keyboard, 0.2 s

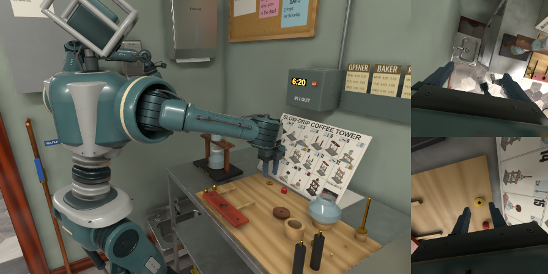R 266 503 943, 0 100 1, 87 0 49, 42. L -237 219 1282, 29 95 8, 50 -8 -86, 110. Base. Camera 566, -1 33 94, 100 2 0

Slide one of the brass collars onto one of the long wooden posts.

R> f11
